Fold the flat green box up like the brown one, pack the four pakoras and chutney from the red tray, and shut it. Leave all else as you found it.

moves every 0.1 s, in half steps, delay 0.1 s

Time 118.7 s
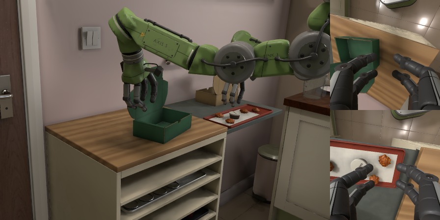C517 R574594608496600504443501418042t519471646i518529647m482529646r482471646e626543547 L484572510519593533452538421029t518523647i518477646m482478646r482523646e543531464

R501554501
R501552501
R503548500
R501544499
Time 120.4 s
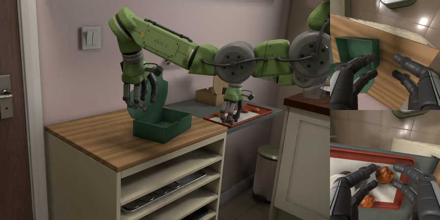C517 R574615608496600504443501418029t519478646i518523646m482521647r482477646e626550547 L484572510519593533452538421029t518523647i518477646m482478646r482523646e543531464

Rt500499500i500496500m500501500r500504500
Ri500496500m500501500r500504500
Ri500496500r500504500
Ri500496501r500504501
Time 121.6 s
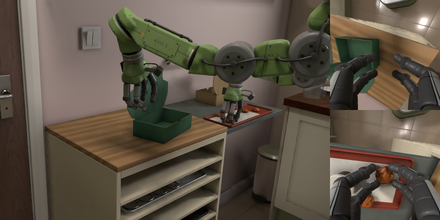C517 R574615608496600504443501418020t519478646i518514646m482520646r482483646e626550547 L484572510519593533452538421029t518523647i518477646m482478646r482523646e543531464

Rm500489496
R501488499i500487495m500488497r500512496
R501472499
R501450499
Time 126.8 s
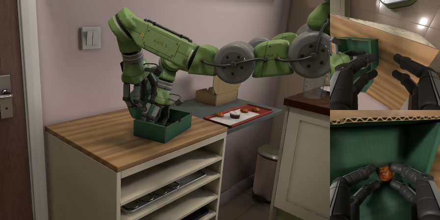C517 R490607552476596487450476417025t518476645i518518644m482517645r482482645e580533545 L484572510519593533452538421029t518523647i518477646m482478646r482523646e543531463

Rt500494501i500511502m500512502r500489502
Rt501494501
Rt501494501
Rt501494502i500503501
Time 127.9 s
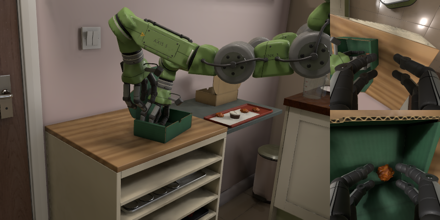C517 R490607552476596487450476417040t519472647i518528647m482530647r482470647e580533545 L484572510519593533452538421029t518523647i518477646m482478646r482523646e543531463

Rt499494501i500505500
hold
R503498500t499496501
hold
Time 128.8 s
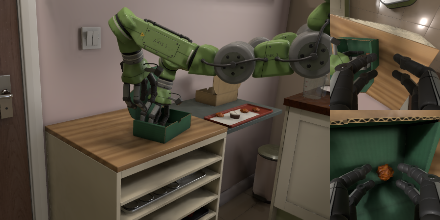C517 R490607552476596487450476417048t518468647i518532646m482530647r482470647e580533545 L484572510519593533452538421029t518523647i518477646m482478646r482523646e543531463

hold
hold
hold
hold
R510480501t499498500
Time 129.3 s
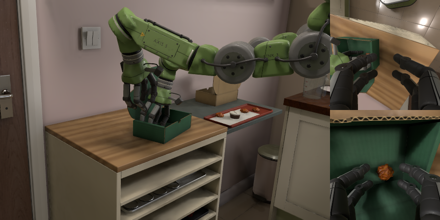C517 R490607552476596487450476417054t519465647i518535646m482533647r482467647e580533545 L484572510519593533452538421029t518523647i518477646m482478646r482523646e543531463

R517456505
R523432508t500502500i500499500
R529420511t500503500i500497500
R537440525500502497500t500503500
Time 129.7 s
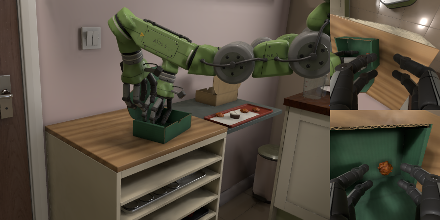C517 R494596553475596487450476417057t518464647i518537646m482533647r482467647e586532545 L484572510519593533453538421029t518523647i518477646m482478646r482523646e543531463

R546472541503506494500t500502500
R559490559503506491500t500503499i500496499m500496499r500504499
R568492570503506491500t500501500i500499500m500499500r500499500
R575494577504506493500m500501500r500499500
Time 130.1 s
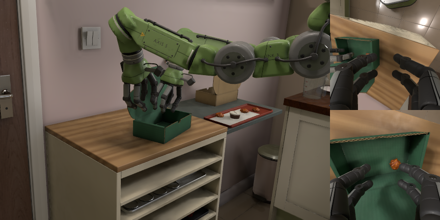C517 R503590562478597489447479418051t518466647i518534646m482533646r482467646e591533547 L484572510519593533452538421029t518523647i518477646m482478646r482523646e543531463

R577494579504506493500m500502500
R578496577504506493500
R577496579504506493500r500501500
R577498579504506493500i500499500
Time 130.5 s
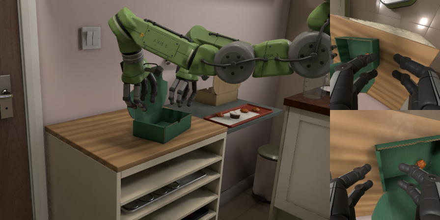C517 R519589579482598493442484420051t518467647i518534646m482533646r482467646e600534551 L484572510519593533452538421029t518523647i518477646m482478646r482523646e543531463

R577500579504506493500
R575502577504508493500
R577502579505508491500
R577506576507508493500
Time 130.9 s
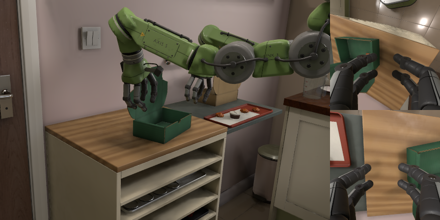C517 R538589598487599496437489423050t518467647i518533646m482533646r482467646e609535555 L484572510519593533452538421029t518523647i518477646m482478646r482523646e543531463

R577510576507508493500
R575510575505508491500
R574512576504506493500
R575514577506506494500
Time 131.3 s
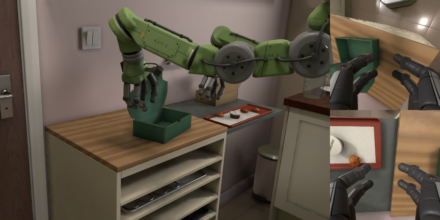C517 R555591615493600500432495427050t518467647i518533646m482533646r482467646e613536560 L484572510519593533452538421029t518523647i518477646m482478646r482523646e543531463

R571514570507508493500
R545508543
hold
hold
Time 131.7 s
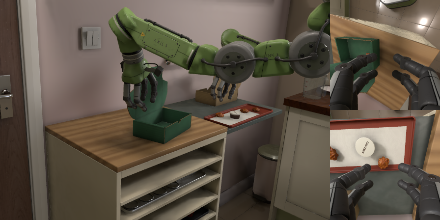C517 R566594627496600503429499429050t518467647i518533646m482533646r482468646e615537563 L484572510519593533452538421029t518523647i518477646m482478646r482523646e543531463

hold
hold
R499524499500498500500t500502500i500498500m500498500r500502500
R497548497499496499500t500503500i500496500m500496500r500504500
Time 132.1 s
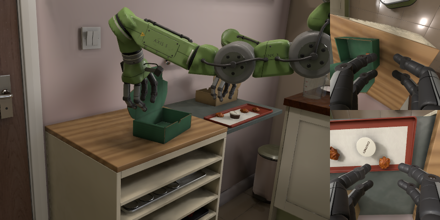C517 R566594627496600504429500429050t518467647i518533646m482533646r482468646e615537563 L484572510519593533452538421029t518523647i518477646m482478646r482523646e543531464

R497554497499496499500t500507499i500490499m500491499r500510499
R497550500500496500500t500503500i500498500m500497500r500502500
R499546499t500504499i500496499m500496499r500504499
R501540499t500499501i500503501m500502501r500497501
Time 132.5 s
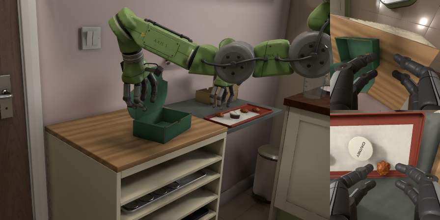C517 R565606627497600502432500427039t518472646i518527646m482528646r482473646e614541564 L484572510519593533452538421029t518523647i518477646m482478646r482523646e543531464

R503538497
R503532497
R503520497i500501500r500499500
hold
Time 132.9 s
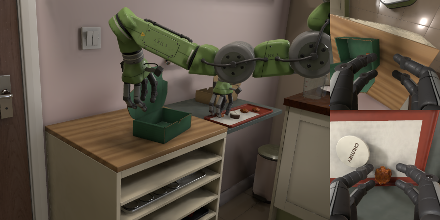C517 R566614627497600502432500427042t518471647i518529647m482529647r482471647e614543564 L484572510519593533452538421029t518523647i518477646m482478646r482523646e543531463

hold
Rt500504500i500497500m500497500r500503500
Rt500506500i500495500m500495500r500505500
Rt500506499m500495500r500505500
Rt500506499i500495500m500495500r500505500
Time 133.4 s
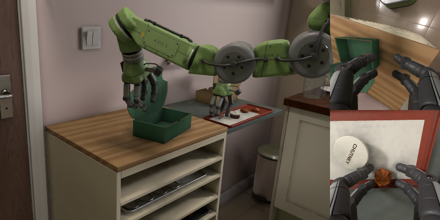C517 R566614627497600503432500427037t518474647i518527647m482527647r482473647e614543564 L484572510519593533452538421029t518523647i518477646m482478646r482523646e543531463

Rt500506500i500495500m500495500r500505500
R501500499i500495500m500495500r500505500
Rt500505500i500495500m500495500r500505500
Rt500506500i500495500m500495500r500505500
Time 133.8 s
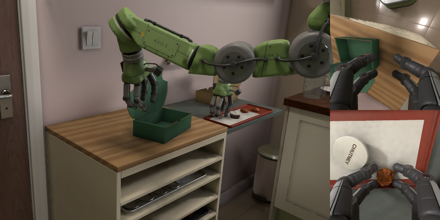C517 R566614627497600502432500427025t518480647i518522647m482521647r482479647e614543564 L484572510519593533452538421029t518523647i518477646m482478646r482523646e543531463

Ri500495500m500495500r500505500
Rt500505500i500495500m500500499r500501500
Rt500501500i500495500m500500499
Ri500495500r500500499
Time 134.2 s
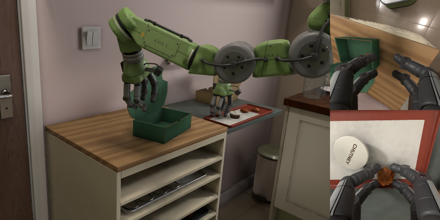C517 R566614627497600503432500427015t518485647i518517647m482519647r482482647e614543564 L484572510519593533452538421029t518523647i518477646m482478646r482523646e543531464

Ri500494500
Ri500494499
Ri500493499
Ri500493499
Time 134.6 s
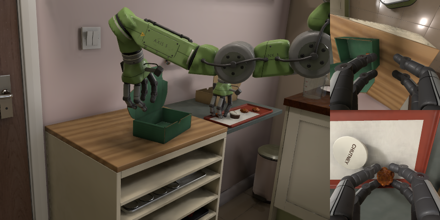C517 R565614627497600502432500427013t518485647i518515647m482520646r482481647e614543564 L484572510519593533452538421029t518523647i518477646m482478646r482523646e543531464

hold
Ri500493499
Ri500493499r500501500
Ri500492499
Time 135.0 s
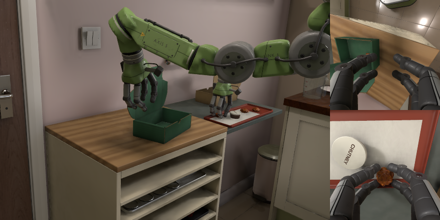C517 R565614627497600502432500427012t518484647i518513648m482520646r482480647e614543564 L484572510519593533452538421029t518523647i518477646m482478646r482523646e543531463

Ri500492499
Rt500505498i500493497m500496499r500505498
Rt500509496i500489494m500491497r500511496
Rt500512495i500484492m500487495r500516494
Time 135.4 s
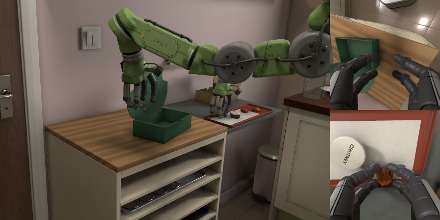C517 R565614627497600502432500427010t518484647i518511648m482518646r482480647e614543564 L484572510519593533452538421029t518523647i518477646m482478646r482523646e543531464

R503500500m500489496r500514495
R501486499e497502500
R501468499t500508497i500487494e499498499
R501446499i500488495m500489496e499490501
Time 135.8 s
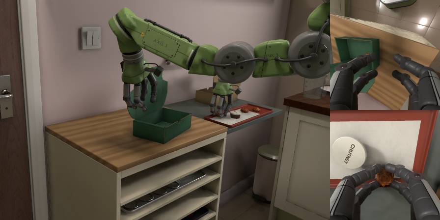C517 R566613627497600502432500427004t518488646i518508646m482517645r482482646e614543564 L484572510519593533452538421029t518523647i518477646m482478646r482523646e543531464

R501434499t500505498i500493497m500493498r500509497
R501456499i500492497m500492498r500510497
R501484499t500506498i500491496m500491497r500511496
Rt500505498i500492497m500491497r500510497
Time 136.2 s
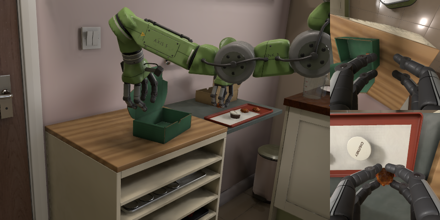C517 R566603627497600503432500427004t519488646i518508646m482517646r482482646e615541563 L484572510519593533452538421029t518523647i518477646m482478646r482523646e543530464

Rm500492497r500509497
hold
hold
R474480467500496500500
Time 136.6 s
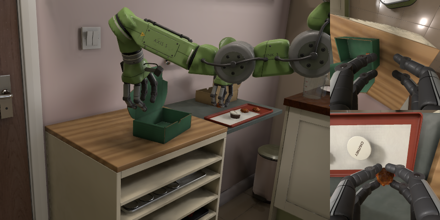C517 R565603627497600502432500427004t519488646i518508647m482517646r482482646e614541564 L484572510519593533452538421029t518523647i518477646m482478646r482523646e543530464

R443462435501494501500
R432454424503494503500
R430458423502492504500t500506498i500490496m500490496r500511496
R430464423500492503500t500507498i500489495m500488496r500513496
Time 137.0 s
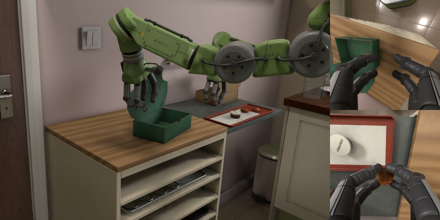C517 R553595614496600504435500424004t519488646i518508647m482517646r482482646e612539559 L484572510519593533452538421029t518523647i518477646m482478646r482523646e543530464

R429470424500494503500t500507497i500488494m500488495r500513495
R429476424502494504500t500506498i500490496m500490497r500511497
R429484421502492504500t500507497i500489495m500489496r500512495
R427490420500492503500t499505498i500491496m500490496r500511496
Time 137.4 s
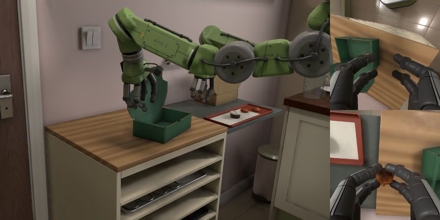C517 R537590598493600505439500421004t519488646i518508646m482516645r482482646e607536554 L484572510519593533452538421029t518523647i518477646m482478646r482523646e543530464

R427496420500494503500t499504498i500493497m500492497r500509497
R427500420500494503500t500505498i500492497m500491497r500511497
R427500420502494504500t500506498i500490496m500489496r500512496
R426500421502494504500t500507497i500489495m500488495r500514495
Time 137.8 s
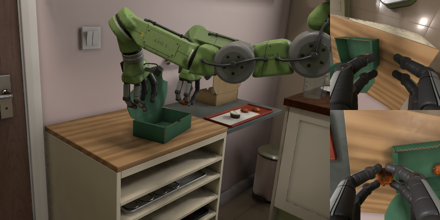C517 R521589580492600506443500418004t518488646i518508646m482517645r482482646e599534549 L484572510519593533452538421029t518523647i518477646m482478646r482523646e543530464

R429502421502494504500
R432502424502494504500
R439504431502492504500
R456508453502494504500
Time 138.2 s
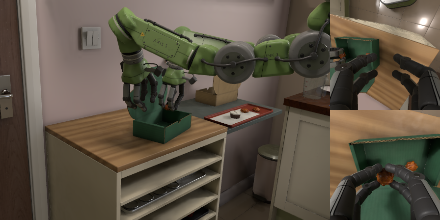C517 R504590564490599507447500415003t519488646i518508646m482516645r482482646e588531544 L484572510519593533452538421029t518523647i518477646m482478646r482523646e543530463

R472520474500494503500
R483552495
R489578506t500506498i500491496m500489496r500512495
R493564510i500490496m500488496r500514495
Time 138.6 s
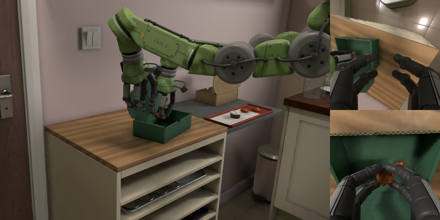C517 R498599559489599507450500414003t519488646i518508646m482516645r482482646e582530542 L484572510519593533452538421029t518523647i518477646m482478646r482523646e543530463

R499536507
R500524503
R501520501t500505498i500492497m500491497r500510496
R501510501t500502499i500497499m500497499r500504499
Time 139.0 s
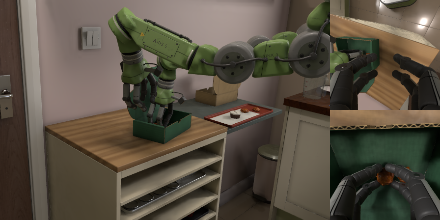C517 R496607560489599507450500413004t519488646i518508646m482516645r482483646e579532543 L484572510519593533452538421029t518523647i518477646m482478646r482523646e543530463

Rt500499500i500501500m500501500r500499500
Rt500498500m500501500r500499500
Rt500498500i500502500m500502500r500498500
Rt500498500m500502500r500498500
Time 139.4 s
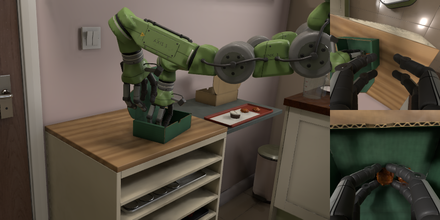C517 R496608560488599507450500414007t519486647i518510647m482518646r482481647e579532543 L484572510519593533452538421029t518523647i518477646m482478646r482523646e543530463

Rt500493500i500507500m500506500r500495500
Rt500490500i500517499m500510500r500490499
Ri500515499m500507501r500492500
Ri500509500m500503501r500497500
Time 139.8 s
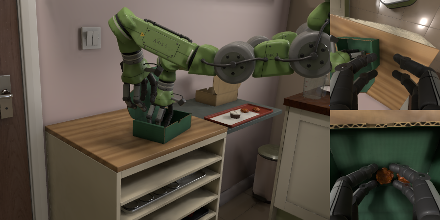C517 R496608560488599507450500414025t519478647i518520647m482525646r482474646e579532543 L484572510519593533452538421029t518523647i518477646m482478646r482523646e543530463

Rr500502500
Rm500499500r500504500
Rm500498500
hold
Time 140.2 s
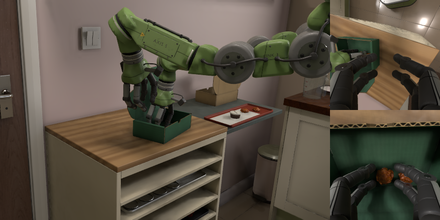C517 R496608560488599507450500414034t519475646i518525647m482526647r482474646e579532543 L484572510519593533452538421029t518523647i518477646m482478646r482523646e543530463

hold
hold
hold
R503498503
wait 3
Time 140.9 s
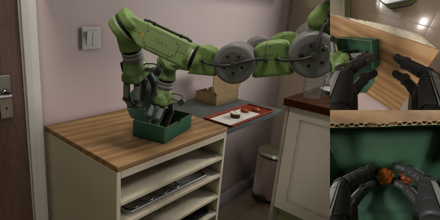C517 R496608560488599507450500414033t519475646i518525647m482525647r482475646e579532543 L484572510519593533452538421029t518523647i518477646m482478646r482523646e543530463

R508474497
R513446495
R515424493
R520416491t500499500m500501500r500499500e515492495
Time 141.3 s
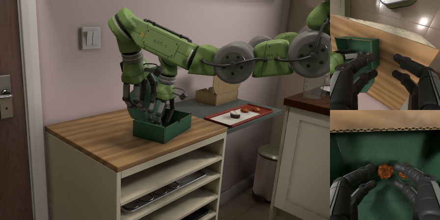C517 R497601560488599507450500414033t519475646i518525647m482525647r482475646e581532543 L484572510519593533452538421029t518523647i518477646m482478646r482523646e543530463

R527440504501496499500e516500501
R534472519500492497500t500498500i500501500m500502500r500498500e520504508
R551490540498490496500m500501500r500499500
R567494558498490496500i500502500m500501500r500499500
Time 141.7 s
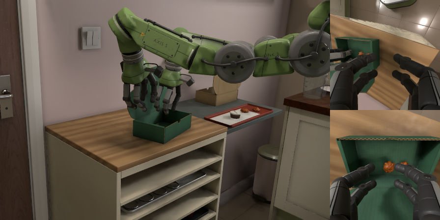C517 R505590563489599506454500411036t519474647i518526647m482526647r482474646e589532544 L484572510519592533453538421029t518523647i518477646m482478646r482523646e543530463

R575494569498490496500m500501500r500499500
R581494574498490496500t500499500
R583496576500492494500m500501500r500499500
R583498576501492496500t500499500i500501500m500501500r500499500
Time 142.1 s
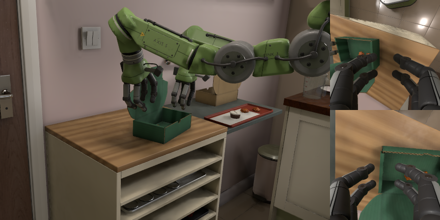C517 R520589577490599505460500408038t519473647i518527647m482527647r482473646e597535547 L484572510519593533452538421029t518523647i518477646m482478646r482523646e543530463

R581498577500492497500m500501500r500499500
R581498577500492497500t500499500i500502500m500502500r500498500
R581498577500492497500i500501500
R581498574500492494500m500501500r500499500
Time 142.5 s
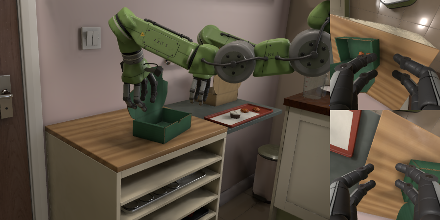C517 R538589593492600504466501406040t519472647i518528647m482528647r482472647e608538551 L484572510519593533453538421029t518523647i518477646m482478646r482523646e543530463

R583500576500492494500
R581498574500492497500
R581500574500490497500
R581502574501490496500
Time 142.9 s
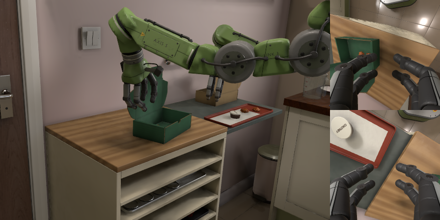C517 R556589610494600502472501404041t519472647i518528647m482529647r482471647e614538555 L484572510519593533452538421029t518523647i518477646m482478646r482523646e543530463

R582504573501490496500
R581506572500490494500
R581506574498490496500
R581506574500490497500
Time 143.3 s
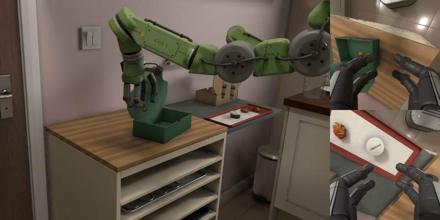C517 R576591628497600501481500402041t519472647i518528647m482529647r482471647e619539563 L484572510519593533452538421029t518523647i518477646m482478646r482523646e543530463

R582508573501490496500
R582510573501490496500
R580510573500490497500
R577510567500490497500
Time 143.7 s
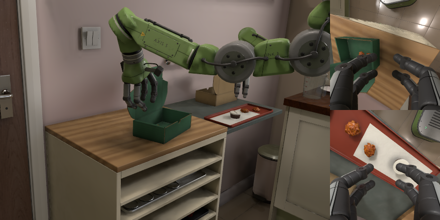C517 R592593643498600500488500401041t519472647i518528647m482529647r482471647e621538570 L484572510519593533452538421029t518523647i518477646m482478646r482523646e543530463

R546506541
R516500512
hold
R498498493501500499500
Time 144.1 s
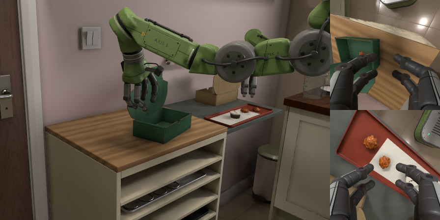C517 R600594651499600500491500400041t519472647i518528647m482529647r482471647e624537577 L484572511519593532452538421029t518523647i518477646m482478646r482523646e543530463

R498502496
R500524500e497514503
R502546504e497522506 Le496502502
R502552504
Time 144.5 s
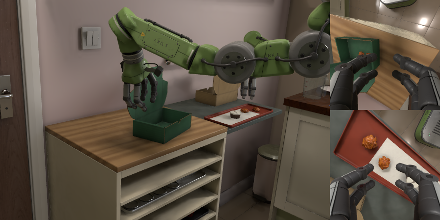C517 R600598650500600500492500400041t519472647i518528647m482529647r482471647e624538577 L484572510519593533452538421029t518523647i518477646m482478646r482523646e543530463

R502548504
R503546500
R503540497
R501536496
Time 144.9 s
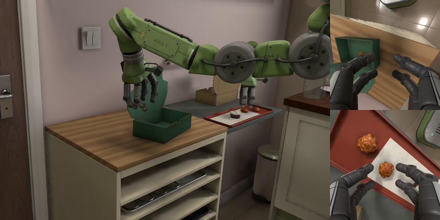C517 R600609652500600500491500400041t519472647i518528647m482529647r482471647e623542578 L484572510519593533452538421029t518523647i518477646m482478646r482523646e543531464

R501532496
R500518497
hold
R500500497
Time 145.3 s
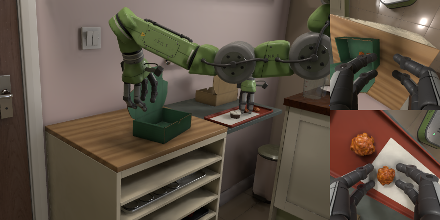C517 R600615651500600500491500400041t519472647i518528647m482529647r482471646e623544578 L484572510519593533452538421029t518523647i518477646m482478646r482523646e543531463

Rt500503500i500497500m500497500r500503500
Rt500505500i500495500m500495500r500505500
Ri500495500m500495500
Rt500505500i500495500m500495500r500505500
Rt500505500i500495500m500495500r500505500
Rt500505500i500495500m500495500
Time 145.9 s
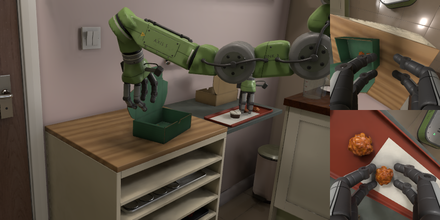C517 R600615651500600500491500400030t519478647i518524647m482523647r482477646e623544578 L484572510519593533452538421029t518523647i518477646m482478646r482523646e543531464

Rt500505500i500495500m500495500r500505500
Rt500505500i500495500m500495500r500505500
Rt500505500i500495500m500495500
Rt500505500i500495500m500498500r500501500
